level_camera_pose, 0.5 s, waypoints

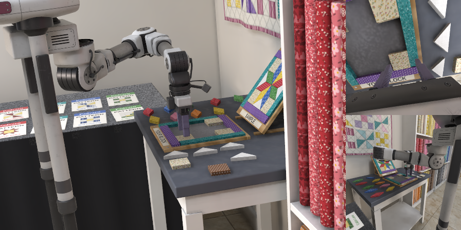R -17 571 1769, 0 100 0, 20 0 -98, 62. Base. Camera 619, -3 28 96, 100 9 0
R496643692500600500520500402062 B500500500

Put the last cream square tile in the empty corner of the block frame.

R492642649500600501518501402069
